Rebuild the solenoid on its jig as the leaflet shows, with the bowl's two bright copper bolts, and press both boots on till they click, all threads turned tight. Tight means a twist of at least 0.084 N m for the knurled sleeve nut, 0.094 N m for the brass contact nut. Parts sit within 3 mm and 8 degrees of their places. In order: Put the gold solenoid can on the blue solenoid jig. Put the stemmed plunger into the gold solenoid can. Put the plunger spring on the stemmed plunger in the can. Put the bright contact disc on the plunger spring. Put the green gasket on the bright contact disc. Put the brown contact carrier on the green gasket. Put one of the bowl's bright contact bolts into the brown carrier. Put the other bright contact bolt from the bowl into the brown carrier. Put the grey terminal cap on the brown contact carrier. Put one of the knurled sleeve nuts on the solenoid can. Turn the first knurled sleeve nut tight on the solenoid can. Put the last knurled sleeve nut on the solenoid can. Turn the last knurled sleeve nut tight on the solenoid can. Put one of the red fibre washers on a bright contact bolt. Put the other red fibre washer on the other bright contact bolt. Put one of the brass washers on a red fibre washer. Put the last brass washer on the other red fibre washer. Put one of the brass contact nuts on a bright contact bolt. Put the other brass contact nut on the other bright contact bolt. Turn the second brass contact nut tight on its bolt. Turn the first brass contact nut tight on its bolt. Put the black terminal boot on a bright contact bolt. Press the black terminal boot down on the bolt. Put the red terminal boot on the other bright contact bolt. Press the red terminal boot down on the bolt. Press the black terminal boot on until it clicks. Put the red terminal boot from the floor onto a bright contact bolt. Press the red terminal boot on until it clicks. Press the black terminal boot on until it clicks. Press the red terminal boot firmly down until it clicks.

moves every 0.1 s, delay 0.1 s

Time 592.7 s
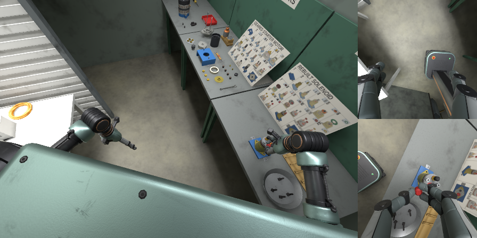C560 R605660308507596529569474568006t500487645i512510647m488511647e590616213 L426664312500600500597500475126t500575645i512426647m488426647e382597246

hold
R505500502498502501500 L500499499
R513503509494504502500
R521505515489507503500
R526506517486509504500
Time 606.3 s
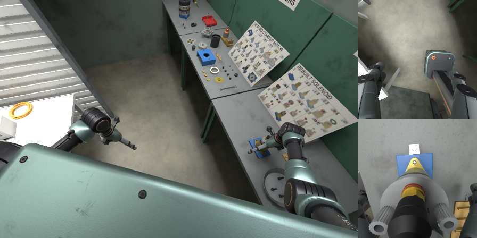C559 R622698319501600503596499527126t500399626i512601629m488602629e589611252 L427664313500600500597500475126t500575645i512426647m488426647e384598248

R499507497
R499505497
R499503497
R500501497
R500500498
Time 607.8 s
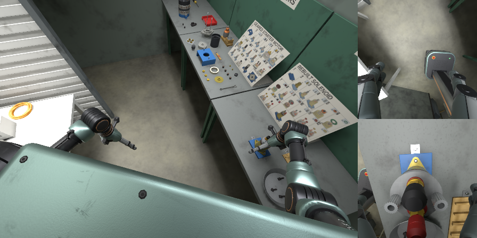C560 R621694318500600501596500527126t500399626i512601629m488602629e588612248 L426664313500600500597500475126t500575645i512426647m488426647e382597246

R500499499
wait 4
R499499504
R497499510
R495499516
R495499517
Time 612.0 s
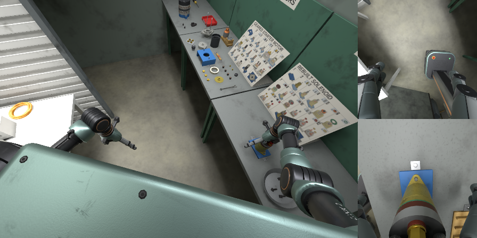C559 R619698327500600501596499527126t500399626i512601629m488602629e586607261 L426664313500600500597500475126t500575645i512426647m488426647e383598247

R500498498
R500497498
R500496498
R500494498
R500492498
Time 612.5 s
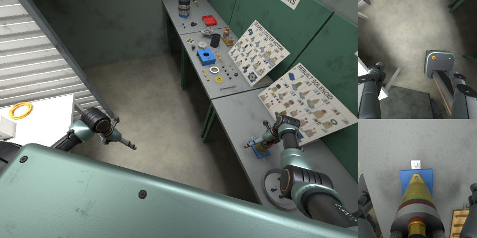C560 R618696326500600501596500527126t500399626i512601629m488602629e586608259 L426664313500600500597500475126t500575645i512426647m488426647e382597246

R500493499
R500494500
R500496499
hold
hold
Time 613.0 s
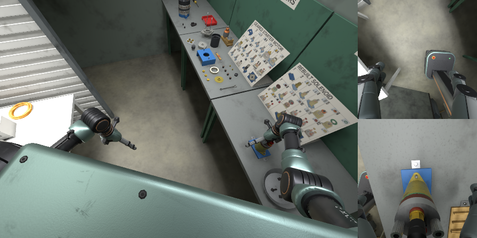C560 R618694326500600500596500527126t500399626i512601629m488602629e586609258 L426664313500600500597500475126t500575645i512426647m488426647e382597246

hold
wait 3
R500495499
R499490499
R500486499
R500484499
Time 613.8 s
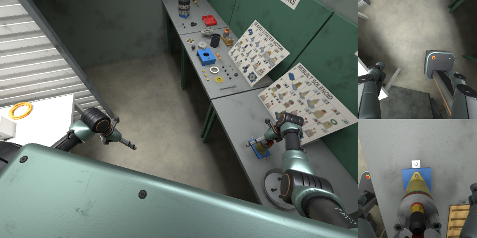C560 R618690326500600501596500527126t500399626i512601629m488602629e586609256 L426664313500600500597500475126t500575645i512426647m488426647e382597246

R500486499
R500491499
hold
R500498499
hold
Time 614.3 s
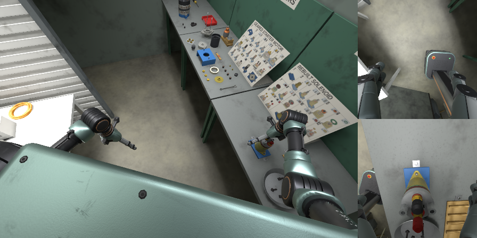C560 R618686327500600501596500527126t500399626i512601629m488602629e587610255 L426664313500600500597500475126t500575645i512426647m488426647e383597246

hold
Rt500499500
Rt500503503i500497502m500496503
Rt500512511i500488509m500488510
Rt500521516i500479514m500478515
Rt500523516i500477515m500476515
Ri500483510
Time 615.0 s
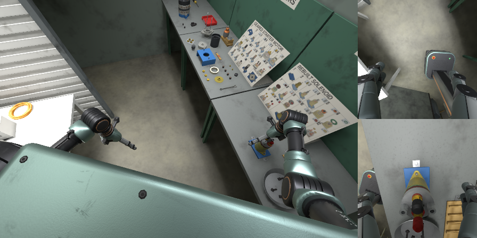C560 R618686326500600500596500527126t500416640i512584642m488584642e587610255 L426664313500600500597500475126t500575645i512426647m488426647e383597246

Ri500490505
hold
hold
R500494499t500505500i500495500m500495500
R500487499t500512500i500488500m500487500
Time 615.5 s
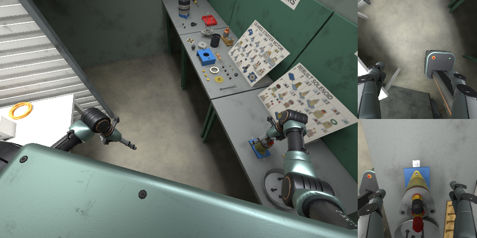C560 R618685326500600501596500527126t500426646i512573647m488573647e587610255 L426664313500600500597500475126t500575645i512426647m488426647e382597246

R500477498t500511500i500488500
R500470498t500510500i500489500m500489500
R500469499t500507500i500489500m500489500
R500473499t500506500i500489500m500489500
R500479499t500505500i500489500m500489500
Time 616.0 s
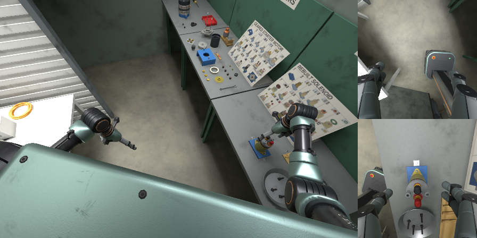C560 R618671326500600501596500527096t500441646i512554647m488554647e589611252 L426664313500600500597500475126t500575645i512426647m488426647e383597247

R500487499t500506500i500489500m500489500
R500495499t500507500i500489500m500489500
Rt500508500i500489500m500489500
R500500499500499499500t500509500i500488500m500488500
Rt500509500i500488500m500488500
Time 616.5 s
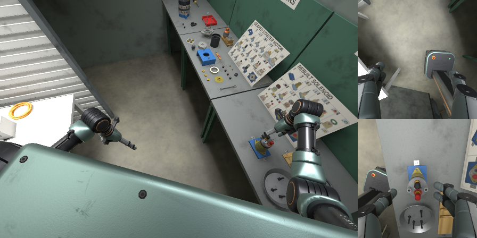C560 R618668326501600500596499527069t500452646i512538647m488538647e589610252 L426664313500600500597500475126t500575645i512426647m488426647e383597246

R499500499500499500500t500509500i500488500m500488500
Rt500509500i500488500m500487500
R499500499500499500500t500511500i500487500m500487500
Rt500512500i500494500m500494500
Rt500513500i500494500m500495500
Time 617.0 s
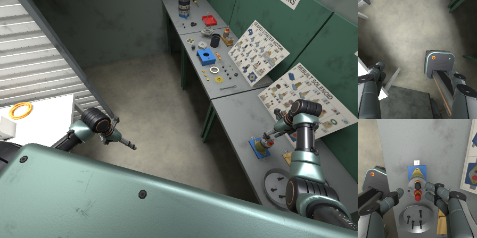C560 R618669326501600500596499529037t500467646i512521647m488521647e589611252 L426664313500600500597500475126t500575645i512426647m488426647e383597246

R500500499500499499500t500513500
Rt500505499i500495499m500495499
Rt500515494i500487495m500487495
R499500499501499500500t500505499i500498499m500497499
Rt500512496i500493497m500493497
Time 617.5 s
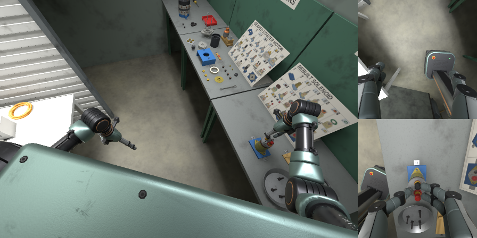C560 R618669326502600501595498530010t500484643i512511644m488512644e588611251 L426664313500600500597500475126t500575645i512426647m488426647e383597246

Rt500497502i500507502m500506502
R500499499500499500500t500496502i500506502m500506502
R500500499500499499500
hold
R499500499
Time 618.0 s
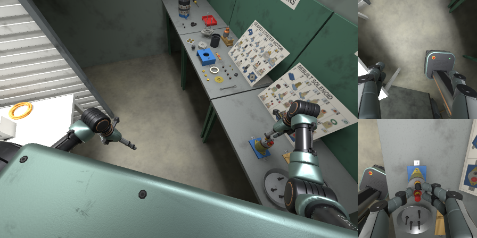C560 R618669326503600501595497531019t500481645i512517646m488518646e588611251 L426664313500600500597500475126t500575645i512426647m488426647e383597246

R499500499500499500500
hold
hold
R500500499501499500500
hold
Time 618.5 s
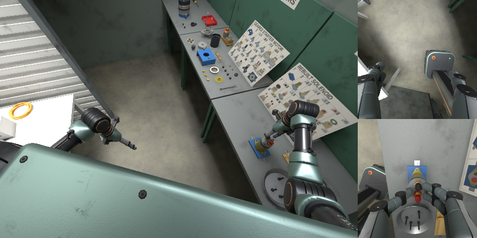C560 R617670326503600501594497533020t500481645i512518646m488518647e588611251 L426664313500600500597500475126t500575645i512426647m488426647e383597246

hold
hold
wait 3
R500504499499499499500
R500508499
R500508499
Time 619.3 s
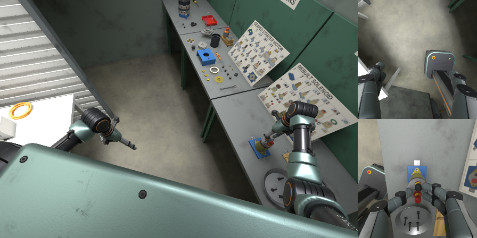C560 R617671326503600501594497534020t500481645i512518646m488518647e587611251 L426664313500600500597500475126t500575645i512426647m488426647e382597246

R500505499
R500502499
hold
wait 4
Rt500504500i500495500m500495500
hold
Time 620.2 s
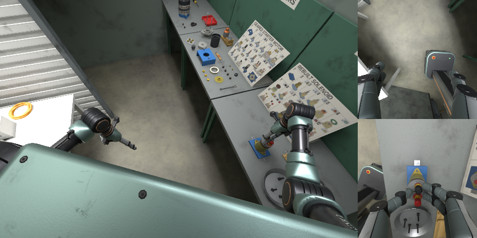C560 R617673326503600501594497534018t500482645i512517647m488517647e587611252 L426664313500600500597500475126t500575645i512426647m488426647e383597246

Rt500504500i500495500m500495500
Rt500504500i500495500m500495500
Rt500504500i500495500m500495500
Rt500504500i500495500m500495500
Rt500504500i500500499m500500499
